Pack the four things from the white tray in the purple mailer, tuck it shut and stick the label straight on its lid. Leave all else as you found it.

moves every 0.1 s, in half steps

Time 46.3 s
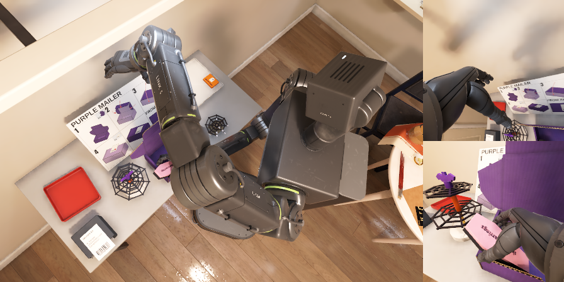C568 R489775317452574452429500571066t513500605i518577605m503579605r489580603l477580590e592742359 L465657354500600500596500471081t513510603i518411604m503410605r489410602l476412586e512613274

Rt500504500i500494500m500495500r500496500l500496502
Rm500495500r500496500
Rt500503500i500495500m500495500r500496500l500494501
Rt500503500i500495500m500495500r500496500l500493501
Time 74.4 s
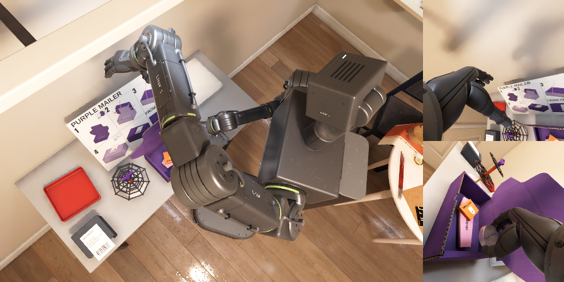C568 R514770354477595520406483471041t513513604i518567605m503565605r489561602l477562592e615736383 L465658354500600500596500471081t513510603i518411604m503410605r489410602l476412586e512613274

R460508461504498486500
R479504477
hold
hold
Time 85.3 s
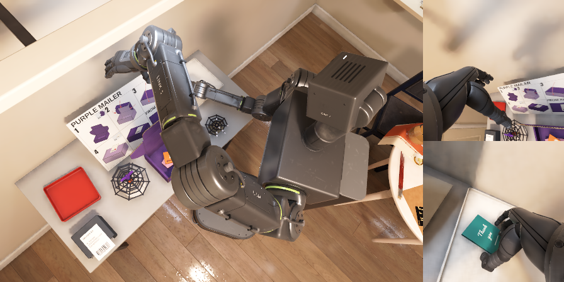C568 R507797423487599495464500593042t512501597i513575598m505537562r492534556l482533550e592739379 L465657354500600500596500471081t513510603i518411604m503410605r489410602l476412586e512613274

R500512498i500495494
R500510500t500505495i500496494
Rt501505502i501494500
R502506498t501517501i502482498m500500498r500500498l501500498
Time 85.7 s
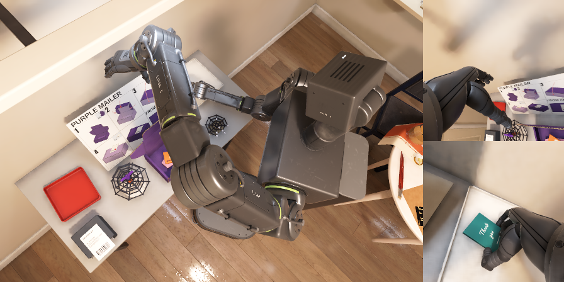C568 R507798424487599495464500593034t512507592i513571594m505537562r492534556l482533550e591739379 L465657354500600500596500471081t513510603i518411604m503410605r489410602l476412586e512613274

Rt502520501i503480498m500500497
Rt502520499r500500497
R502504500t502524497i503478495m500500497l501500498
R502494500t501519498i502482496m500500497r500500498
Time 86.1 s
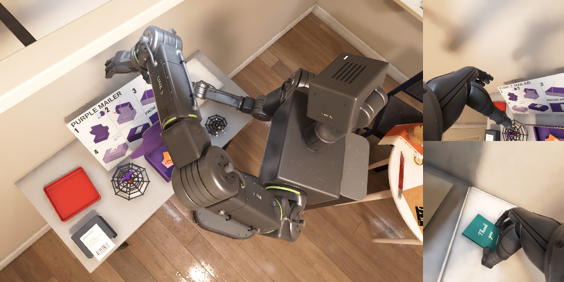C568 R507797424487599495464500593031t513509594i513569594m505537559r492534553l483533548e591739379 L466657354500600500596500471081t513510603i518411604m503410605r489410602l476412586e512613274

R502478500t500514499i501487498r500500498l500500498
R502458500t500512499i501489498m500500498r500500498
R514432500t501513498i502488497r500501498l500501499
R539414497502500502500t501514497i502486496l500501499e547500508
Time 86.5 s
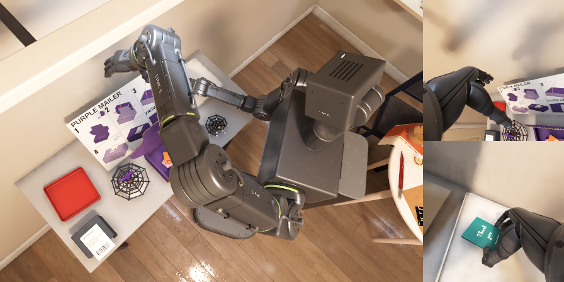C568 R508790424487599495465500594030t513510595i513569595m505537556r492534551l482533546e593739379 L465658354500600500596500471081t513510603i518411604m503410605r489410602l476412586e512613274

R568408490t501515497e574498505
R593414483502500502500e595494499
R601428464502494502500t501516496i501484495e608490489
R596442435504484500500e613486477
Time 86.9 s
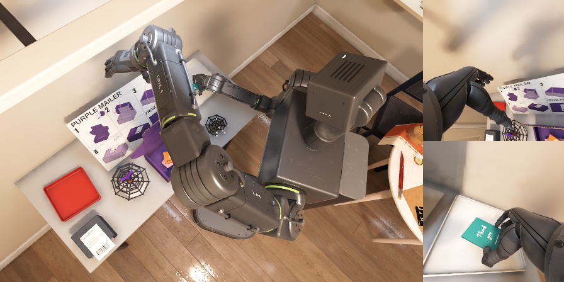C568 R523776420485599496463498593030t513510595i513569595m505537556r492534550l482534546e608739379 L465657354500600500596500471081t513510603i518411604m503410605r489410602l476412586e512613274

R584456407504476500500t501518496i502482495e608480469
R568466385504470500500e601476464
R556474372504466500500t501519495i503481494m500500499r499501499l500500499e589474460
R546480365504466500500e579474459
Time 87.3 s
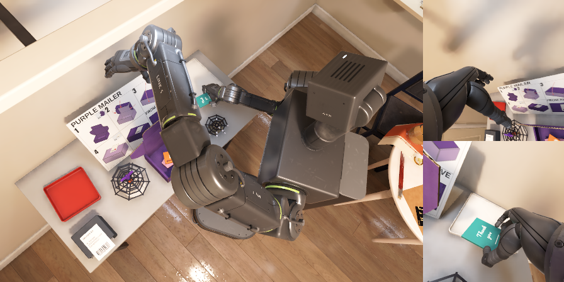C568 R534770402485599497448495585030t513510595i513569595m505537556r492535550l482534545e626735373 L465657354500600500596500471081t513510603i518411604m503410605r489410602l476412586e512613274

R532484363504466500500t501521495i503479494
R517486361502470502500
R490490362502474502500t501523494i503478492r500500499l500501500e508498465
R466496365502478502500e477514473
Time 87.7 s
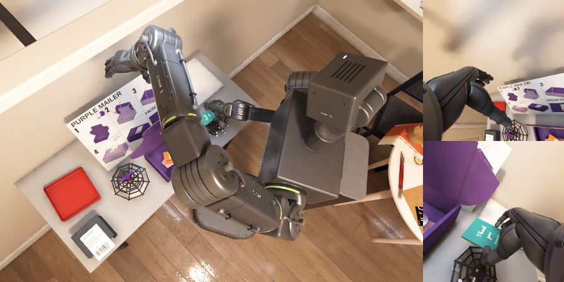C568 R536768379485599497434493575030t513510595i512569595m505537555r491535549l482534545e634732365 L465657354500600500596500471081t513510603i518411604m503410605r489410602l476412586e512613275

R442502374502484502500t501524493i504476491m500501499l500501499e445526467
R423506386500490502500
R410510395500494502500t501526492i504475490
R401510400
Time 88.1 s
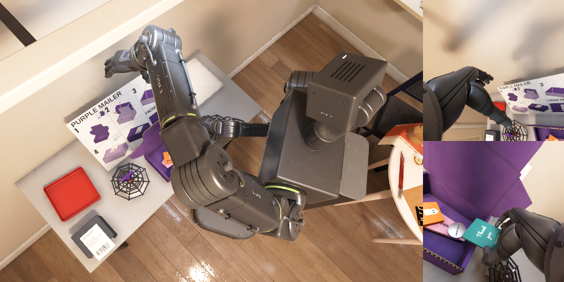C568 R525770362485599497430492571031t513510595i513569595m505538554r491535549l481535544e623737358 L465658354500600500596500471081t513510603i518411604m503410605r489410602l476412586e512613275

R397510403t501527492i504473490m500500499r500501499e389524455
R394510405500498504500e379522488
R400510412t501528491i505472489e376516513
R411510421t502529490i505471487e381510522
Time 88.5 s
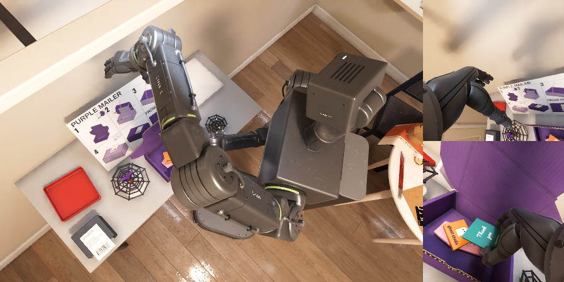C568 R505772344483599497430490570031t512510595i512569595m505538554r491536548l481535544e604741352 L465657354500600500596500471081t513510603i518411604m503410605r489410602l476412586e512613274

R429508437500498502500e401502520
R453504458e428498516
R473502475e456496511
hold
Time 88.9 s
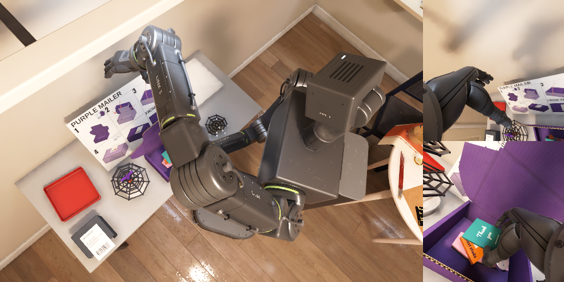C568 R497773336483599497429490570030t513510595i512569595m505538554r491536548l481535544e590741355 L465657354500600500596500471081t513510603i518411604m503410605r489410602l476412586e512613274

hold
R502500500500500500500
hold
hold
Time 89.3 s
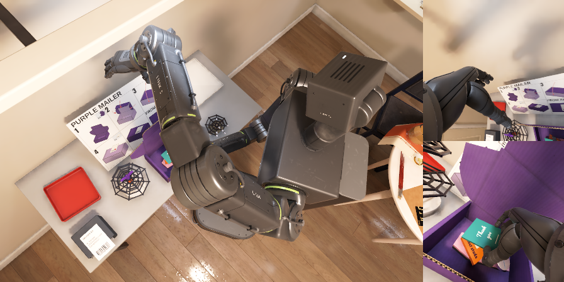C568 R497773336483599497429490570030t513510595i513569595m505538554r491536548l481535544e589741355 L465657354500600500596500471081t513510603i518411604m503410605r489410602l476412586e512613274

R500510500e493500511
R498526500498500500500e490500513
R496546502495500495500e488500513
R496562504489498491500
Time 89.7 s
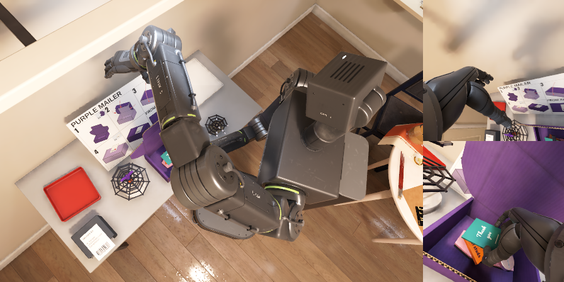C568 R496778336485599496429492570030t513510595i513569596m505538554r491536548l481535544e588741357 L465657354500600500596500471081t513510603i518411604m503410605r489410602l476412586e512613274

R498562504489498489500
R500554502489498491500
R502538500
R502526500
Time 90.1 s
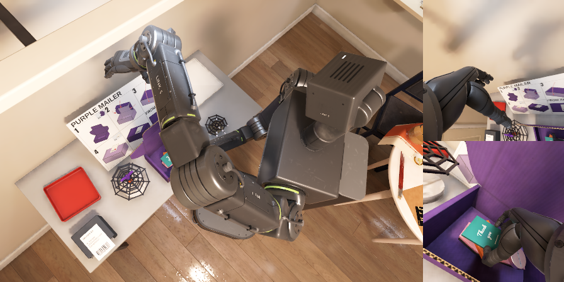C568 R496787337490599490428500570030t513511595i513569596m505538554r491536548l481535544e587741357 L465657354500600500596500471081t513510603i518411604m503410605r489410602l476412586e512613274

hold
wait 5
R502500500t503527491i504472489m500500499r500500499l500500499
R502498500t500513498i501486497
R502496498t500500501i500500501m500500501r500500501l500500501
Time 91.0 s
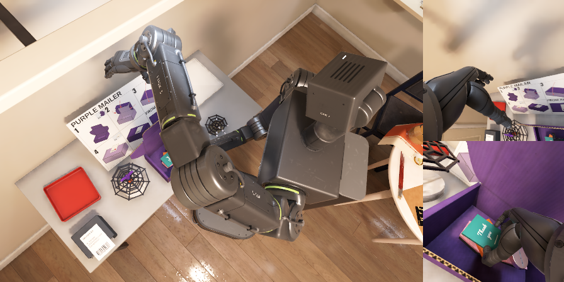C568 R496788337490599489428500570030t513511595i514569596m505538553r491536547l481535543e587741357 L465658354500600500596500471081t513510603i518411604m503410605r489410602l476412586e512613274

R502492498t500499502i500501502m500500501r500500501l500500501
R502480498t500498503i500502503
R506470503502500498500i500503504
R523468523504500496500t500494507i499508508m500499503r500500501l501499502
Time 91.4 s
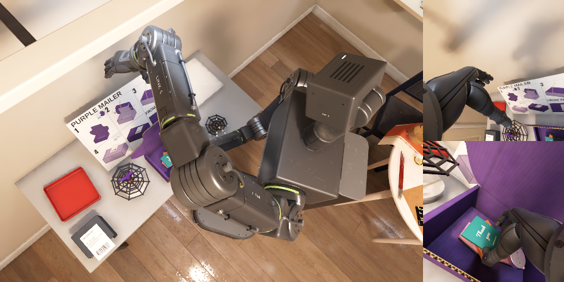C568 R496786337490599490428500570033t513509598i513571599m505538554r491536548l481535544e587741357 L465657354500600500596500471081t513510603i518411604m503410605r489410602l476412586e512613274

R545476548507500493500t501485507i500511507m500500505r500500503
R566486572509500491500t501483504i500512503m500500505r500498505l501498503e552504551
R578496586511500489500t499487500i500510499m500500505r500499503l501499503e564502554
R582502588512500487500m500499504e571498547
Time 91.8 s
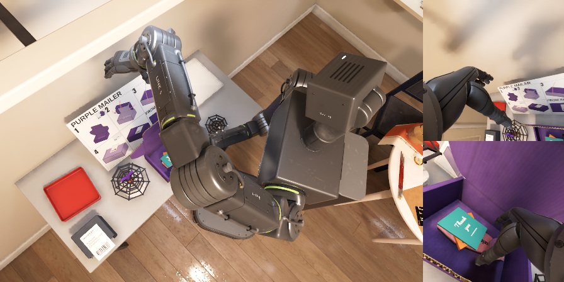C568 R505783347494600495428500570056t514493604i513585605m505537559r492534552l482533547e595742364 L465657354500600500596500471081t513510603i518411604m503410605r489410602l476412586e512613274

R577504582511500489500t499497499r500500502l500499502e568496536
R561502564l500500502
R547500546505500495500
R536500535r500500501e537496508
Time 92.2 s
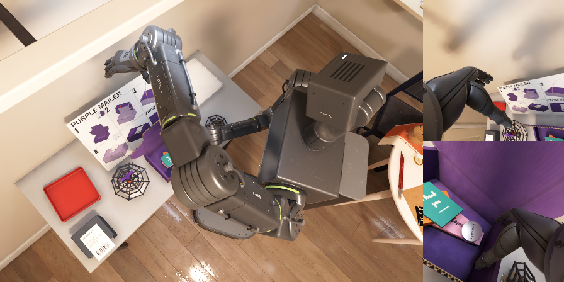C568 R516783359499600499428500569060t513490603i513589604m505536562r492534554l482533549e606741370 L465657354500600500596500471081t513510603i518411604m503410605r489410602l476412586e512613274

R531500530502500498500e537496494
R531500528e537494494
R529500526r500499501
R525500523m500500501
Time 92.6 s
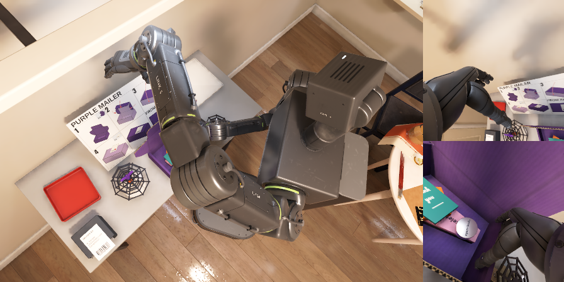C568 R521783364500600500428500569060t513490603i513589604m505536562r492534555l482533550e612740370 L465657354500600500596500471081t513510603i518411604m503410605r489410602l476412586e512613274

R520500518e522496499
R513500512
Rt499500500
R497494494m500501500e496502485
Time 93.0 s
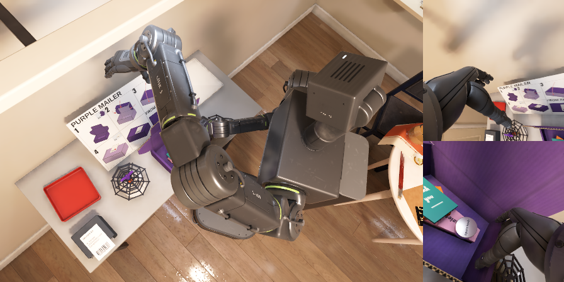C568 R524783367500600500428500569060t513490603i513589604m505536563r492534556l482533550e615739370 L465657354500600500596500471081t513510603i518411604m503410605r489410602l476412586e512613274

R489486487e489506475
R484464478
R483444470502500502500e481508455
R491424459509500509500e495502439
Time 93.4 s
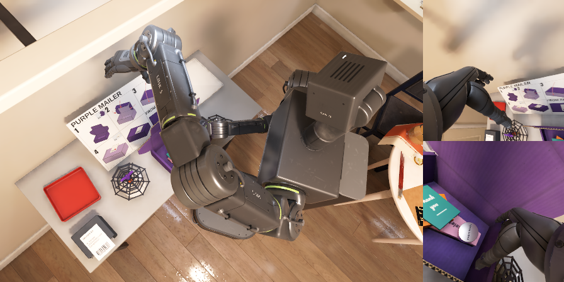C568 R521778364500600500428500569061t512490603i513589604m505537563r492534556l482533550e613740365 L465658354500600500596500471081t513510603i518411604m503410605r489410602l476412586e512613274

R500416452516500516500m500499500e513496421
R508422451520500520500e526490416
R511434455520500520500e531486423
R510456467516500516500e524488447
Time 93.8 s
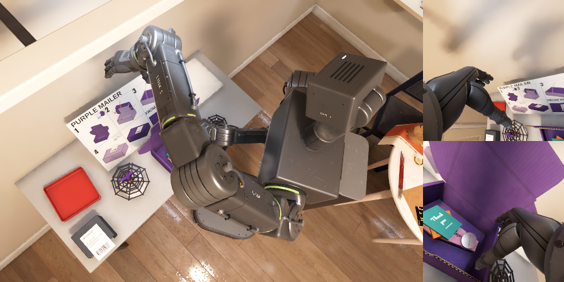C568 R521765357490599510429486569060t512490603i513589604m505536563r492534556l482533550e616739352 L465657354500600500596500471081t513510603i518411604m503410605r489410602l476412586e512613274

R507472479511500511500
hold
hold
hold
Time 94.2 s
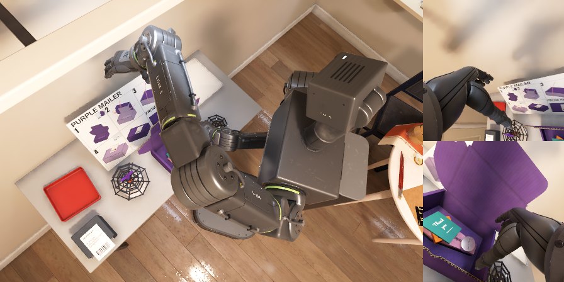C568 R522762354485598514430479568060t512490603i513589604m505536563r492534556l482533550e618738348 L465658354500600500596500471081t513510603i518411604m503410605r489410602l476412586e512613274

hold
hold
hold
Ri502500500m500501509r500499504l500499501
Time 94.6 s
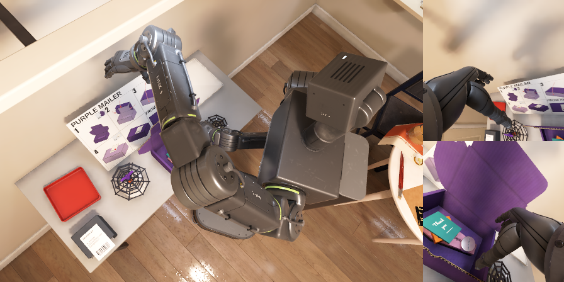C568 R522762354485598514430479568060t512490603i513589604m505536563r492533556l482533550e619738348 L465657354500600500596500471081t513510603i518411604m503410605r489410602l476412586e512613274

Ri503500500m499509526r499501521l501498512
Ri504500500m498533539r497523542l499508532
Ri504501500m498550533r498552542l495535540
Rm499539517r499552526l493553526
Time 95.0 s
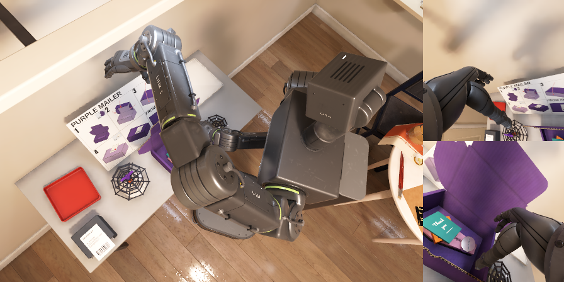C568 R522762354485598514430479568079t512490603i517589604m503573605r489564602l480549589e619738348 L465658354500600500596500471081t513510603i518411604m503410605r489410602l476412586e512613274

Rm500524503r500533506
Rm500511499r500515498l499523496
Rm500507500r500507499l500511495
hold
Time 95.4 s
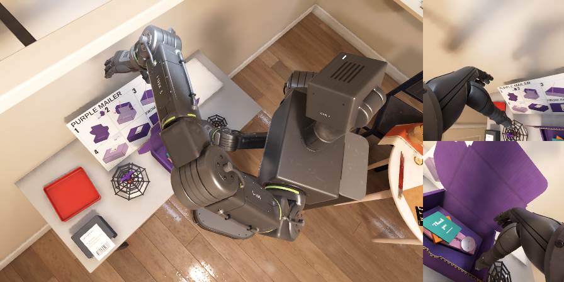C568 R522762354485598514430479568081t512489603i518590604m503589605r489589602l476586587e619738348 L465657354500600500596500471081t513510603i518411604m503410605r489410602l476412586e512613274

hold
hold
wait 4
B496504495
B488512484
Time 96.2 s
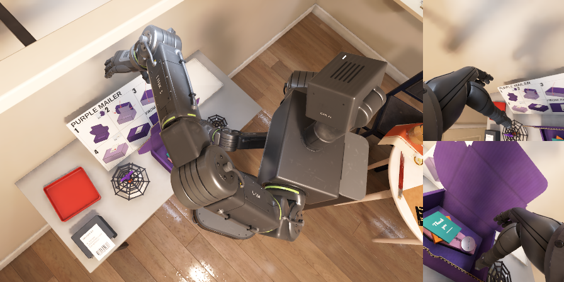C568 R522762354485598514430479568081t512489603i518590604m503590605r490590602l476588586e619738348 L465658354500600500596500470081t513510603i518411604m503410605r489410602l476412586e512613274

B479522472
B471530462
B465537454
B460543447
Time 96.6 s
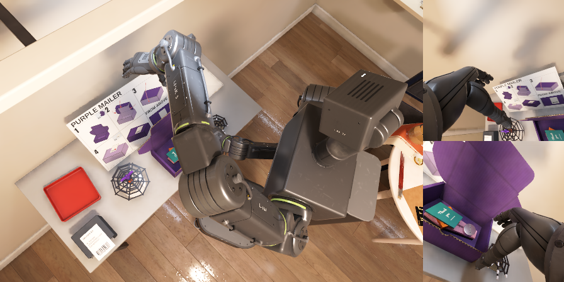C568 R536762347486598516438479575081t512489603i518590604m503590605r490590602l476588586e631738330 L479657353500600500592500460081t513510603i518411604m503410605r489410602l476412586e517612268

B458546442
R498500500 B457547441
B458546443
B461542447
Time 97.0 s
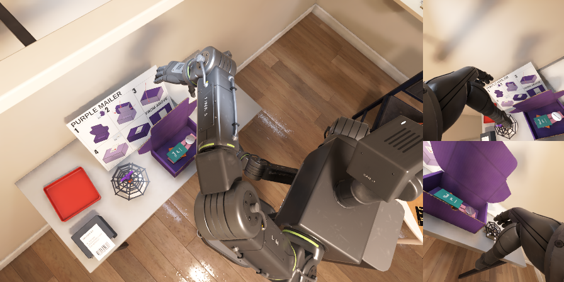C568 R554762332489598518451479585081t512489603i518590604m503590605r490590602l476588586e645738300 L500658348500600500584500445081t513510603i518411604m503410605r489410602l476412586e522613259

B466537453
B472530462
B479521473
B488512485
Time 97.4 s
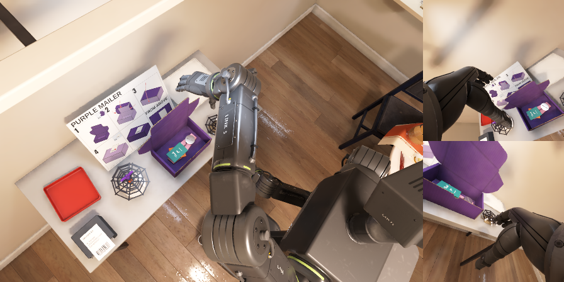C568 R566761320491598519462479590081t512489603i518590604m503590605r490590602l476588586e652738278 L513657341500600500577500436081t513510603i518411604m503410605r489410602l476412586e525613252

hold
hold
hold
hold
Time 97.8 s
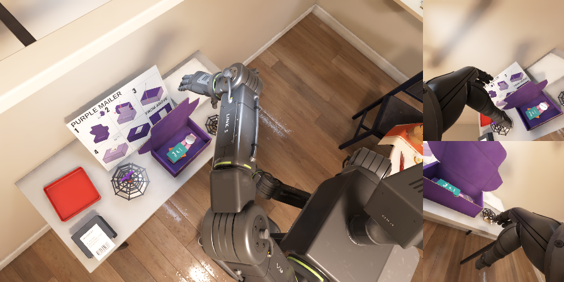C568 R566762320492598519462479590081t512489603i518590604m503590605r490590602l476588586e652738276 L514658343500600500576500435081t513510603i518411604m503410605r489410602l476412586e525613251

hold
hold
hold
hold
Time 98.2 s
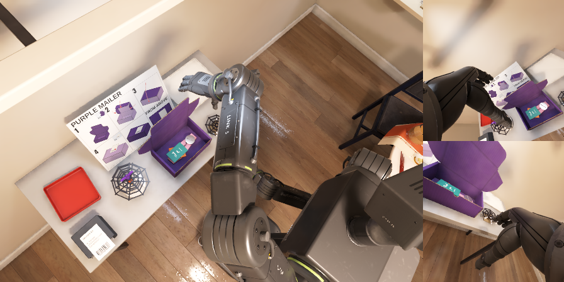C568 R566762320492598519462479590081t512489603i518590604m503590605r490590602l476588586e653738276 L514657342500600500576500435081t513510603i518411604m503410605r489410602l476412586e525613251

hold
hold
hold
hold
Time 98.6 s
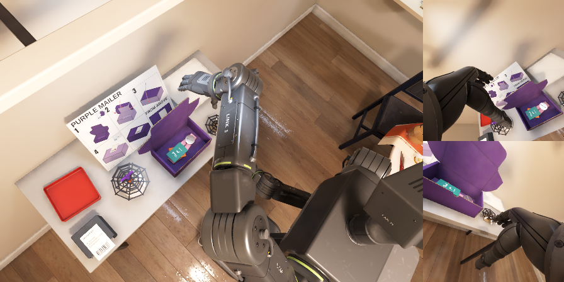C568 R566762320492598519462479590081t512489603i518590604m503590605r490590602l476588586e652738276 L514658342500600500576500435081t513510603i518411604m503410605r489410602l476412586e525613251

hold
hold
hold
hold
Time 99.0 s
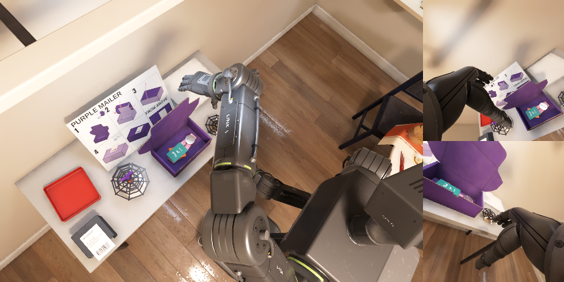C568 R566762320492598519462479590081t512489603i518590604m503590605r490590602l476588586e652738276 L514658342500600500576500435081t513510603i518411604m503410605r489410602l476412586e525613251

hold
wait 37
R499496508498500504500t500510501i500490501m500494500r500495500l500496502 L493508493502500498500t500495501i500505501m500506500r500506500l500504502
R497490524495498507500t500516501i500485501m500489500r500489500l501492504 L483522490504498498500t500489501i500511501m500511500r500511500l500508504
R492482547492496513500t500515501i500485501m500488500r500489500l501492504 L464546482507498495500i500512501m500512500r500512500l500508504
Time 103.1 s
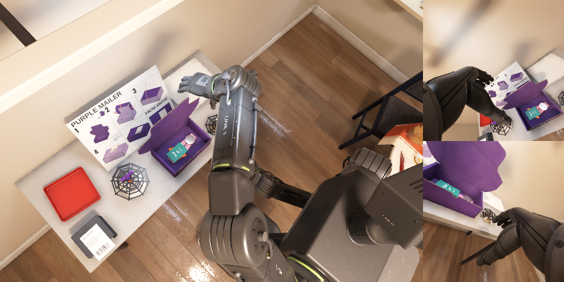C568 R566761321490598518463480591072t512498604i518581605m503585605r490585603l476584588e652738277 L513659342501600501576500435077t513506604i518416605m503416605r490415602l476416588e524613250

R488474569488494519500t500513500i500488500m500488500r500489500l500494503 L448566476509496493500t500488500i500512500m500512500r500512500l500506503
R483468589485494524500t500513500i500487500m500488500r500489500l500493503 L433584468513496491500t500488500i500511500m500512500r500512500l501507503
R480462602482492530500t500511500i500489500m500488500r500489500l500490502 L426594465515496492500t500488500i500511500m500512500r500512500l501509502e443536457
R479458610480492532500t500506500i500495500m500488500r500489500l500489501e499508613 L424600463515496490500t500488500i500511500m500512500r500511500l500511501e445542457
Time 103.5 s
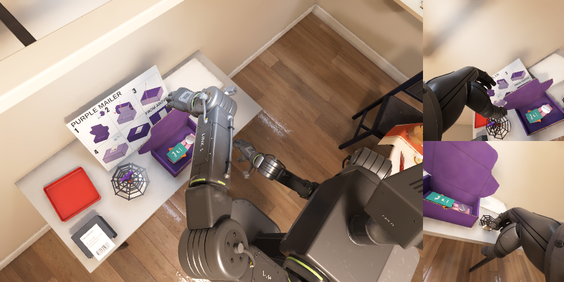C568 R562757335477597508461483591041t512513604i518565605m503570605r490571603l477575592e651740287 L503672337505600508578501437048t513491605i518431606m503431605r490430602l477425592e515619244

R483454613480492534500t500503500i500497500m500495500r500495500l500489500e507500632 L424600463515494490500t500488499i500505500m500503500r500505500l500509500e446548459
R484452615480492534500t500499500i500499500m500500499r500495500l500496500e507494630 L426604465513494489500t500501500m500501500l500499500e440566461
R484454615480490532500t501511498i499493499m500498499l500497500 L427606467513494489500t500498500i500502500m500502500r500502500l500502500e440580463
R480456614480490532500t500501500i500499500m500497500 L429608469515496490500t501488498i500509498m500506499l500504500e444586465
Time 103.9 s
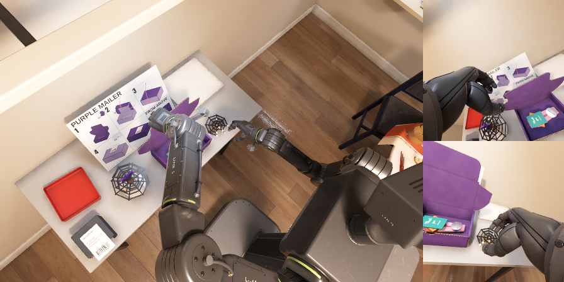C568 R558749354459591495459487590034t513517604i518561605m503565605r490564603l477566592e651740308 L490690332511598516580501440036t513485604i518437606m503435605r490436602l477431592e505628237

R474458614480488532500t501509499i500495499m500497500 L429608471515496490500t500499500i500502500m500502500l500500499e448594466
R464466613478488532500t500496501i500503501l500499500 L431610474515494490500t500491498i500505499m500503499l500503500e455596472
R457476610476486531500i500502500 L434614476515494490500t499506501i500496501m500499501e464592480
R443490606476486529500 L438616481515494490500m500499500l500503500e475584489
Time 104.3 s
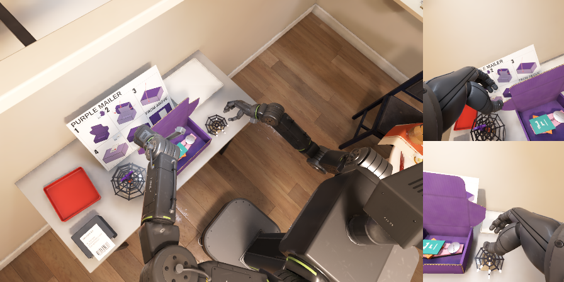C568 R551743373445581479454491588029t513519604i518560605m503562605r490563603l477564592e648736324 L478709328516595525582501442024t513477603i518442605m503439605r490438602l477435592e497644231

R432502599477484527500i500501500 L439618485517494490500
R421512589477484525500 L443618487517494492500
R418520581477484523500 L445618489515494492500
R424522565480486520500 L453608490515494492500
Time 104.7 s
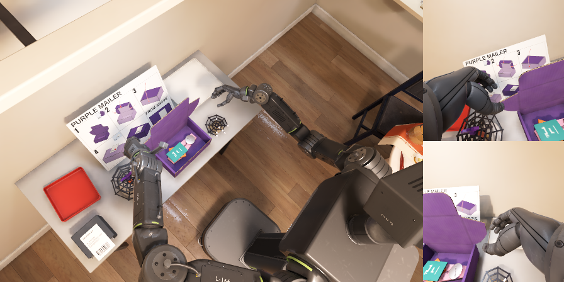C568 R540744387437569464447496585032t513517605i518562605m503562605r490563603l477564592e636730338 L469726327520592533583502444032t512483605i518438606m503438605r490438602l477436592e495659231

R436520551484488514500 L461592493513496493500
R454514533489492509500 L474564495511496495500
R472510519493496505500 L484540496
Le503524506
